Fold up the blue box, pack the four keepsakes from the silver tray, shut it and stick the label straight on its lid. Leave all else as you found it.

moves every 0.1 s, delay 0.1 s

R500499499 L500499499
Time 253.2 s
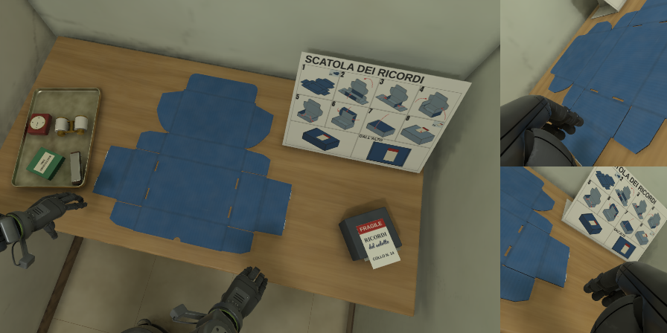C570 R489704251500600500556500583081t513490603i518589604m503590605r489590602l476588586e504655161 L382714292500600500444500417081t513510603i518411604m503410605r489410602l476412586e298680247

R500497499 L500497499
R500491499e500492501 L500491499e501491501
R500482498e500483501 L500482499e501482501
R500473498e500475500 L500473498e501474501
R500468498e499472500 L500467498e501472501
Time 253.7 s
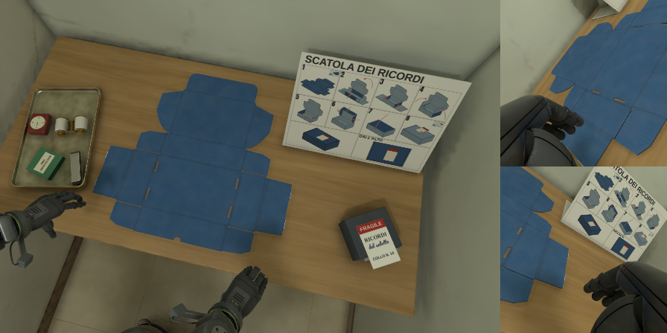C570 R489701251500600500556500583081t513490603i518589604m503590605r489590602l476588586e504652161 L383712292500600500444500417081t513510603i518411604m503410605r489410602l476412586e298678247

R500469498e499473500 L500468498e501473501
R500472499e500475501 L500472499e501474501
R500473499e500475501 L500473499e501474501
R500474499e500475501 L500474499e501474501
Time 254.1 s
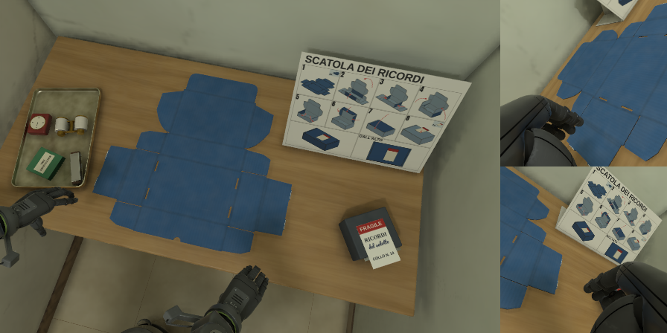C570 R489691251500600500556500583081t513490603i518589604m503590605r489590602l476588586e504643160 L382701292500600500444500417081t513510603i518411604m503410605r489410602l476412586e298668247

R500474499e500475501 L500474499e501474501
R500477498e500476501 L500476498e501474501
R500482498e501479501 L500482499e500477500
hold
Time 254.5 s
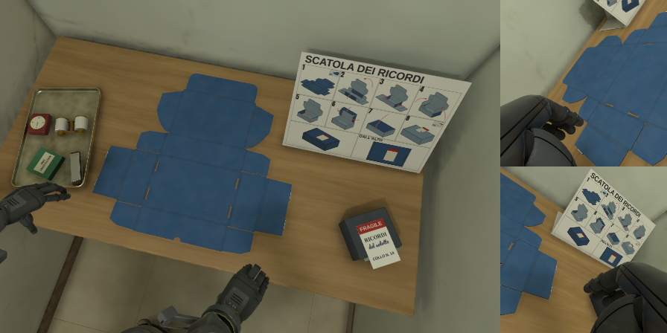C570 R489682251500600500556500583081t513490603i518589604m503590605r489590602l476588586e504634160 L382692292500600500444500417081t513510603i518411604m503410605r489410602l476412586e298659247

hold
hold
hold
L500498498
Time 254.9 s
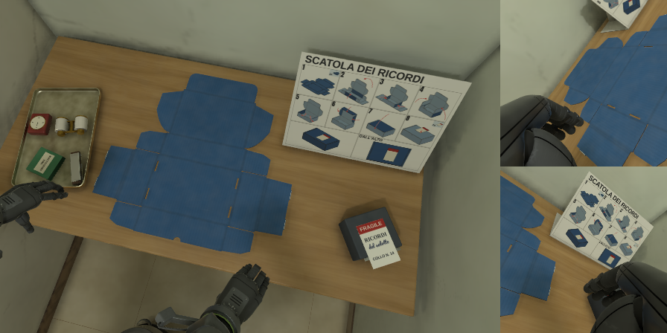C570 R489680251500600500556500583081t513490603i518589604m503590605r489590602l476588586e504631160 L382690292500600500444500417081t513510603i518411604m503410605r489410602l476412586e298656247

hold
hold
L502499500501500501500
L506499502503501502500
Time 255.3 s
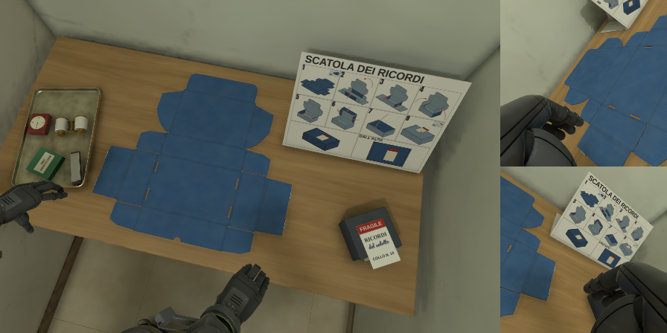C570 R489680251500600500556500583081t513490603i518589604m503590605r489590602l476588586e504631160 L382690292500600500444500417081t513510603i518411604m503410605r489410602l476412586e298656247

L511499504505503503500
L517500507508505504500e515500514
L524501508510507504500e522502518
L533504508511508504500e527506522
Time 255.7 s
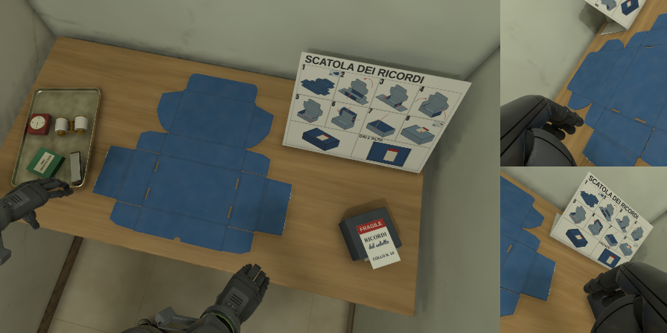C570 R489679251500600500556500583081t513490603i518589604m503590605r489590602l476588586e504630160 L386690294496600506440503420081t513510603i518411604m503410605r489410602l476412586e301655249

L541506506512509503500e531511524
L548509504512510501500e536519525
Re500503501 L554513501512510498500e539529523
L556517497510510495500e541538520
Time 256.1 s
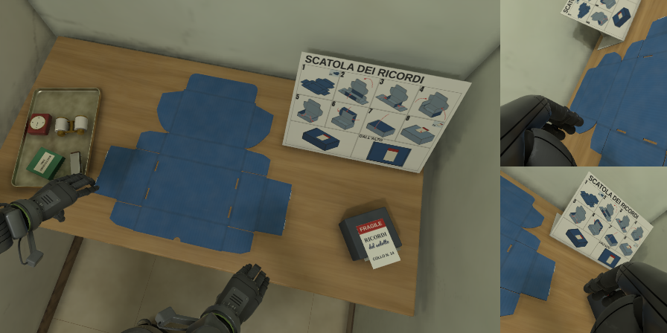C570 R489680251500600500556500583081t513490603i518589604m503590605r489590602l476588586e504630160 L400693297494598520432511428081t513510603i518411604m503410605r489410602l476412586e311658257

L555520494508508492500e539549514
L549523493506505490500e536556507
R500499499 L541526493503501488500e533562499
L531529495501497488500e527566490
